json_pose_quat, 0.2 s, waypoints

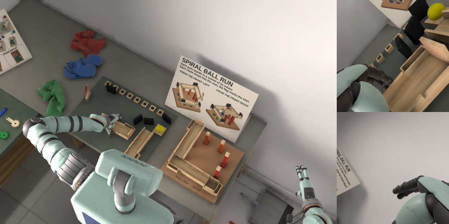R 457 -462 1134, 50 29 -82, 71 41 58, 81, tips 13 -10 103, 18 89 104, 3 90 105. L 423 387 766, 0 0 -100, -100 1 0, 54, tips 13 -6 105, 17 -72 106, 3 -72 105. Base. Camera -203 -299 2501, 42 25 -87, 53 -85 1
{"right": {"position": [0.457, -0.462, 1.134], "rotation": [0.152, 0.476, 0.826, 0.263], "gripper": 0.081, "thumb": [0.013, -0.010, 0.103], "index": [0.018, 0.089, 0.104], "middle": [0.003, 0.090, 0.105]}, "left": {"position": [0.423, 0.387, 0.766], "rotation": [0.002, -0.704, 0.711, -0.001], "gripper": 0.054, "thumb": [0.013, -0.006, 0.105], "index": [0.017, -0.072, 0.106], "middle": [0.003, -0.072, 0.105]}, "base": [0.000, 0.000, 0.000]}

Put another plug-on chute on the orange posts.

{"right": {"position": [0.457, -0.462, 1.133], "middle": [0.003, 0.089, 0.105]}, "left": {"gripper": 0.050, "thumb": [0.013, -0.010, 0.105], "index": [0.017, -0.071, 0.106], "middle": [0.003, -0.070, 0.105]}}
